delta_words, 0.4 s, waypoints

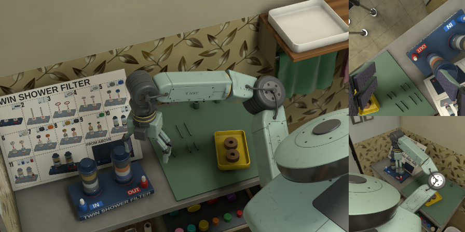R -118 1229 1072, -1 100 0, -96 -1 28, 100. Base. Camera 1443, -2 71 70, 100 3 0

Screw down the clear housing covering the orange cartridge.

R right 3 down 1 near 2 tipaway 0 B500500500
